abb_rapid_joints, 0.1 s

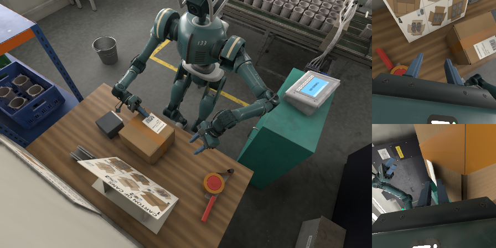R joints 34 20 -25 86 93 -73 -152, 511 -31 157, 6 94 -34, -2 -34 -94, 14. L joints 78 60 -61 88 -89 74 -14, 578 308 281, 45 -36 -82, -63 -77 0, 50. Torso joints 387. Base. Camera 943 456 1099, -46 -25 -85, -54 84 4
T_ROB_R: MoveAbsJ [33.6,20.2,-24.8,85.5,93.1,-73.4,-152.3], vmax, fine, tool0;
T_ROB_R: g_MoveTo 14.0;
T_ROB_L: MoveAbsJ [78.4,60.0,-61.1,88.1,-88.7,74.2,-13.7], vmax, fine, tool0;
T_ROB_L: g_MoveTo 50.0;
Set_torso [387.0];
Set_base [0.0,0.0,0.0];

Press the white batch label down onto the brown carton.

T_ROB_R: MoveAbsJ [33.1,21.8,-23.5,85.7,94.5,-74.6,-153.3], vmax, fine, tool0;
Set_base [0.0,0.1,0.0];
